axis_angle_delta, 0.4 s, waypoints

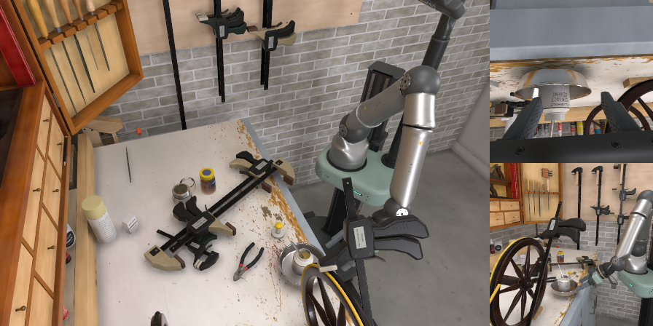R 499 223 77, 72 -34 -60, 42 91 0, 75. Base. Camera 1116 402 1012, -54 -49 -69, -67 74 0

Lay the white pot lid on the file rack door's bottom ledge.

position: 0.0 0.0 0.0; rotation: 0.26 0.43 -0.86 0.1
base: -0.7 -1.2 -0.4
